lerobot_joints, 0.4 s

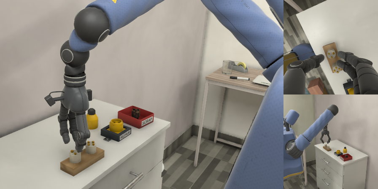R joints 130 -4 -110 105 -57 32 -145, 577 243 98, 1 0 -100, 97 -24 1, 38, tips 0 -31 176, 15 29 178, -15 29 178. Torso joints 460. Base. Camera -102 736 553, 62 -71 -34, -74 -67 7
{"j1.pos": 130.3, "j2.pos": -3.6, "j3.pos": -110.0, "j4.pos": 105.0, "j5.pos": -57.5, "j6.pos": 32.4, "j7.pos": -145.1, "grip.pos": 25, "thumb_x.pos": 0.0, "thumb_y.pos": -31.0, "thumb_z.pos": 176.4, "index_x.pos": 15.2, "index_y.pos": 29.5, "index_z.pos": 178.2, "middle_x.pos": -15.2, "middle_y.pos": 29.3, "middle_z.pos": 177.8, "t1.pos": 459.5, "forward.pos": 0.0, "left.pos": 0.0, "turn_left.pos": 0.0}

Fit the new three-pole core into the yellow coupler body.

{"j1.pos": 128.3, "j2.pos": -4.2, "j3.pos": -111.0, "j4.pos": 105.7, "j5.pos": -56.7, "j6.pos": 29.8, "j7.pos": -144.4, "grip.pos": 25, "thumb_x.pos": 0.0, "thumb_y.pos": -31.1, "thumb_z.pos": 176.4, "index_x.pos": 15.2, "index_y.pos": 29.6, "index_z.pos": 178.1, "middle_x.pos": -15.2, "middle_y.pos": 29.9, "middle_z.pos": 177.8, "t1.pos": 459.5, "forward.pos": 0.0, "left.pos": 0.1, "turn_left.pos": 0.0}
